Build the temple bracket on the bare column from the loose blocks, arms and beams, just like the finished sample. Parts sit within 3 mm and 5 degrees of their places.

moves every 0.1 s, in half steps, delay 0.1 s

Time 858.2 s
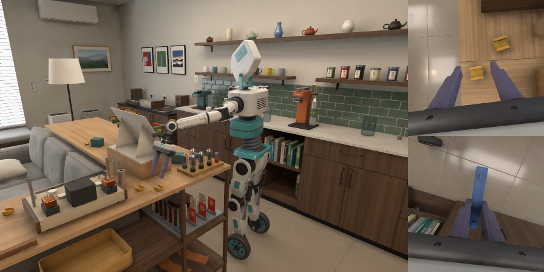C516 R566632871500600500419500559019e639566853 L437645556474591469424500565058e524572607

L502512501
hold
hold
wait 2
L503512499
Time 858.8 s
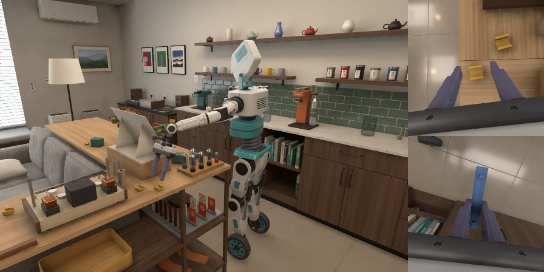C516 R566633871500600500419500559019e639566853 L438647556474591468423500563058e523572607

L503526499500498500500
L503542499
L504552500
L504548500
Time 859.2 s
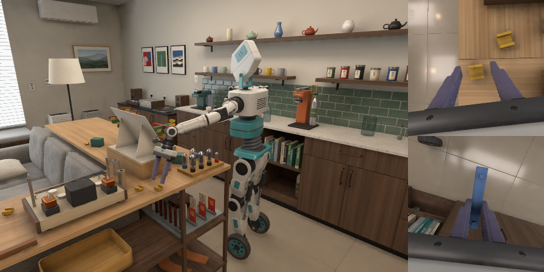C516 R566633871500600500419500559019e639566853 L438654556474591468422500563058e522574607

L502536501
L500524500e492514503
L500514500
hold
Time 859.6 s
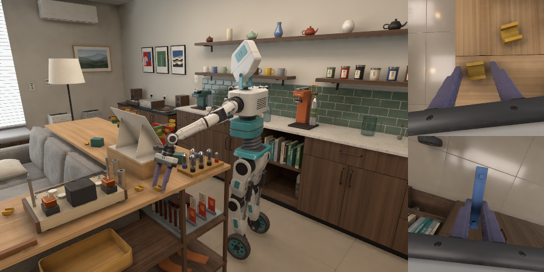C516 R566633871500600500419500559019e639566853 L439661556474591468422500563058e520576608

hold
L500500500501500498463
hold
hold
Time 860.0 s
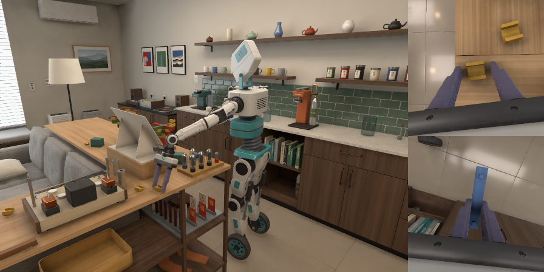C516 R566633871500600500419500559019e639566853 L439662556475592468422500563058e520576608

hold
hold
hold
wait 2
L500484500
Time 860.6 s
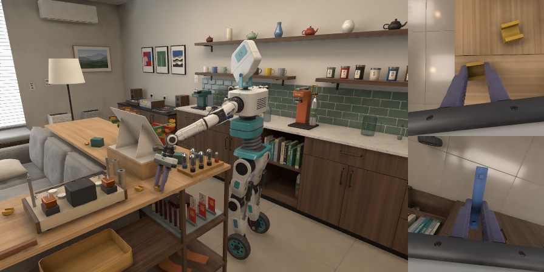C516 R566633871500600500419500559019e639566853 L439662556475592469422500563033e520576608

L499466502
L502442505500506500500
L505420509500514500500
L507402526500520500500e546480487
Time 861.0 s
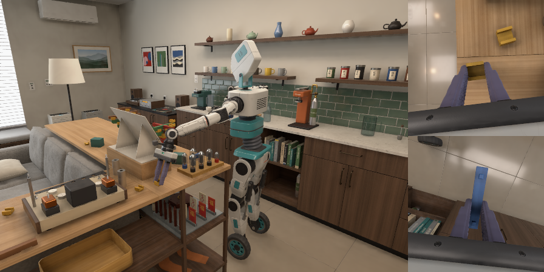C516 R566633871500600500419500559019e639566853 L439649557473592470425500567033e525572607

L511394546502526501500
L517404569502530501500
L524422590500532500500
L529444608500534500500e567488495
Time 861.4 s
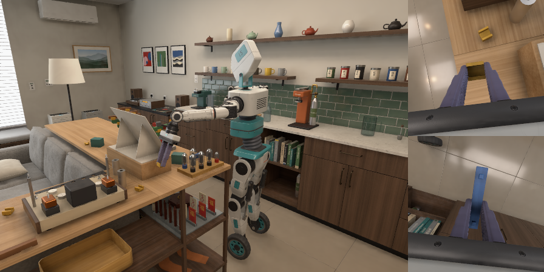C516 R566633871500600500419500559019e639566853 L443628572467591476442500581033e539567604

L533464619503536499500e559496498
L534476624504536497500e549498500
L536484625504538497500e544500502
L531484627503540499500e535502502
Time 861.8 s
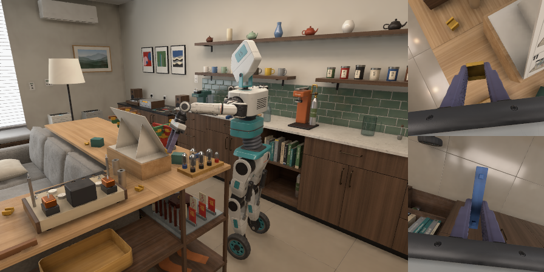C516 R566632871500600500419500559019e639566853 L450622598462591485466501594033e551566604

L526484629503540499500e520502501
L513484631503540499500e498502499
L500484631503540499500e474502498
L483482630503540499500e445502498
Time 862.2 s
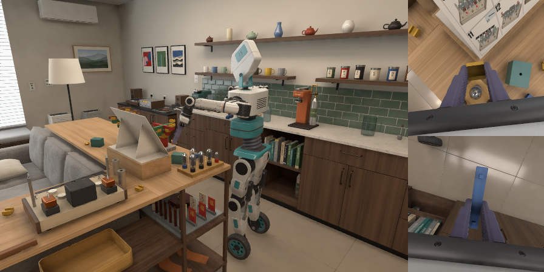C516 R566633871500600500419500559019e639566853 L453617626459591497495501600033e551566604

L466482626503540499500e422502499
L451482621503540499500e404502504
L441482614503538499500e391506513
L433482608500536500500e386512522
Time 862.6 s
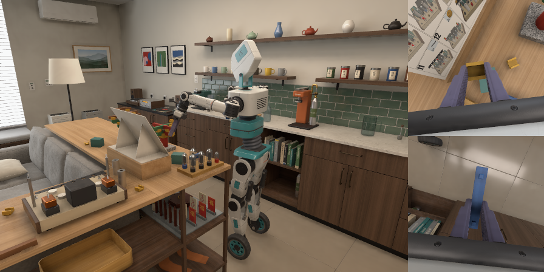C516 R566633871500600500419500559019e639566853 L443613653462592511526500597033e530567606

L428482605500534500500
L424482603502532501500
L426484600501530503500
L432484591501526503500
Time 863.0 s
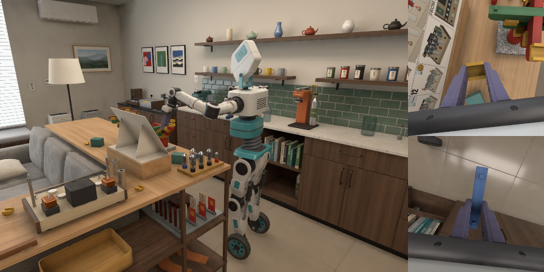C516 R566632871500600500419500559019e639566853 L427609676466592520549499587033e504570616

L441484582501522503500
L451488567501518503500
L462490550499512502500
L476492530499506502500
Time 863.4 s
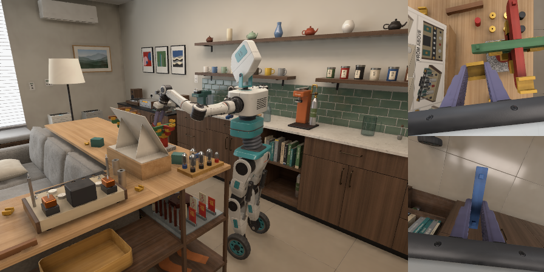C516 R566633871500600500419500559019e639566853 L416607692469592525561499579033e488574629

L488496516501504503500
L495498506
L499500502500500500500
hold
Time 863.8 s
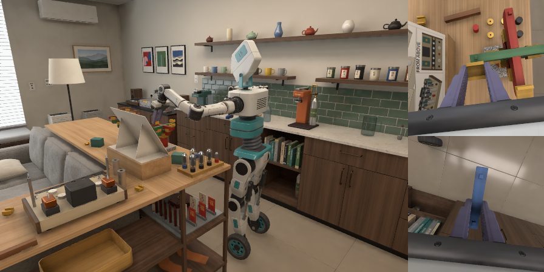C516 R566632871500600500419500559019e639566853 L414606694468591526562500578033e487574631

hold
L489506508
L478510518
L475514523e481498524
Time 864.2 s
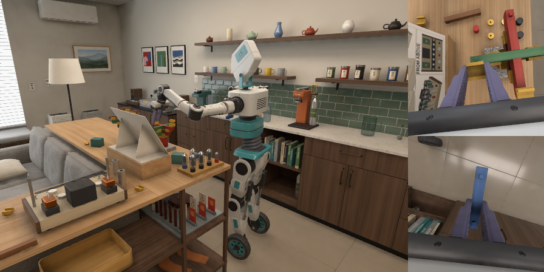C516 R566632871500600500419500559019e639566853 L412607696469592525562500578033e485575633

L477512520
L486510511
L493510505
L496508503
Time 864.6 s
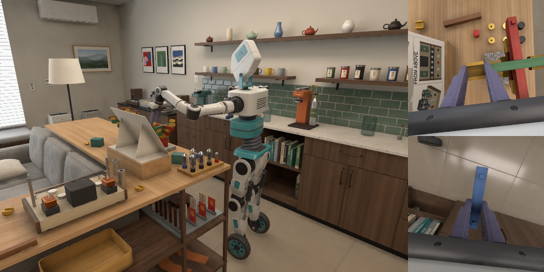C516 R566633871500600500419500559019e639566853 L408610699469591525562500578033e482575636

L499506502
L500508500
L501512498
L500512500
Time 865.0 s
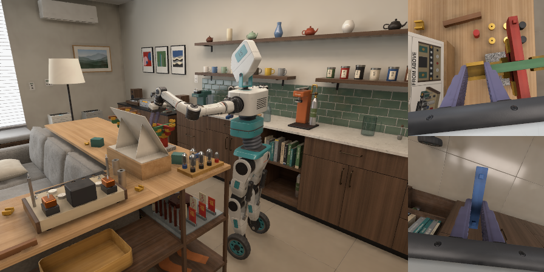C516 R566633871500600500419500559019e639566853 L408612699468591525562500578033e483575636

L500510500
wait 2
L500500500
hold
L500500500500500500513
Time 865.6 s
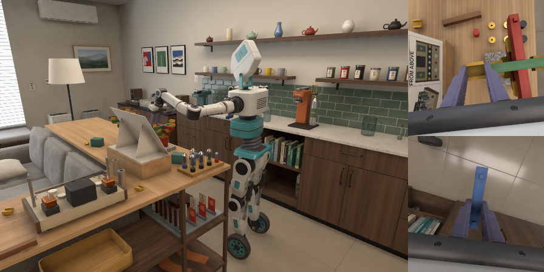C516 R566633871500600500419500559019e639566853 L408613699469591525562500578033e483576635

hold
hold
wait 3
L500498500
L500488500
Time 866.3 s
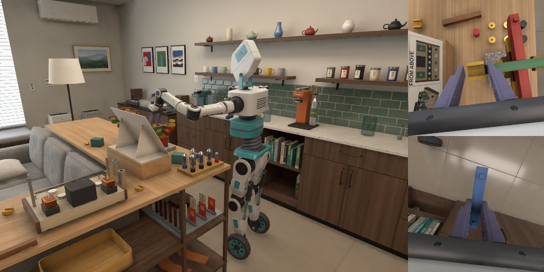C516 R566633871500600500419500559019e639566853 L408613699469591525562500578046e483576635

L500474500
L503454499
L511438501
L542438505
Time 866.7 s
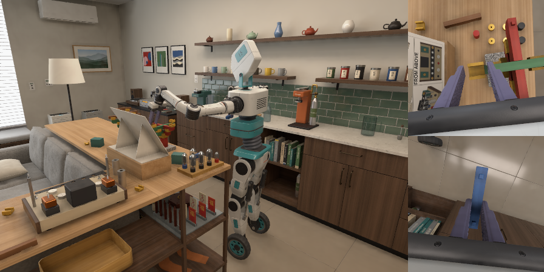C516 R566633871500600500419500559019e639566853 L408605699468591526562500578046e482574637

L575450510
L590466511500498500500
L593482510
L582492510
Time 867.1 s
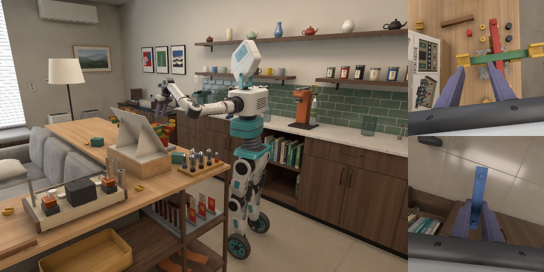C516 R566633871500600500419500559019e639566853 L425595701467591525562500579046e486572631

L569496510
L550498507
L534498503
L517500502
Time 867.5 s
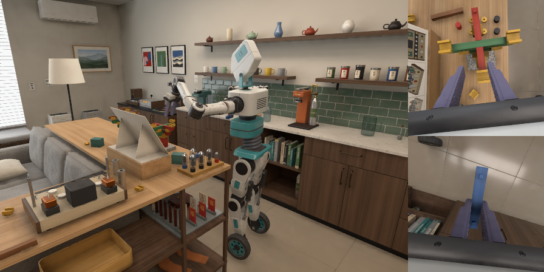C516 R566633871500600500419500559019e639566853 L438594703467591525562500579046e489572628

hold
hold
hold
B506500499
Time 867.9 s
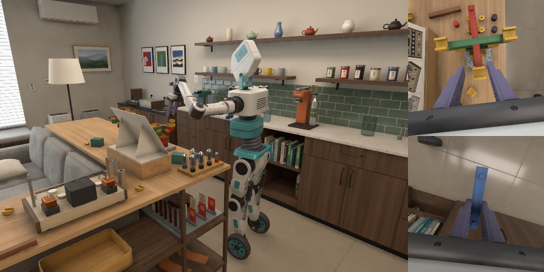C516 R566633871500600500419500559019e639566853 L440594703468591525562500579046e489572628

B517500497
B530500495
B541500493
B549500491
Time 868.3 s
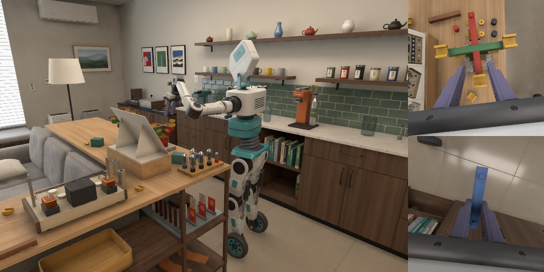C516 R560632876499600500420499560019e631566859 L432594710468591526563500578046e478572637

B556499490
B560499490
B563499490
B562500490
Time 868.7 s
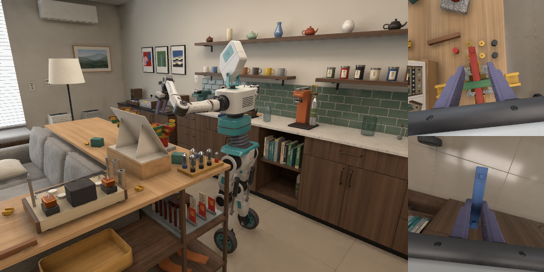C516 R544633893500600500422500562019e614566874 L411594731469591527565500576046e454572656

B559500490
B554499490
B547499492
B538500494
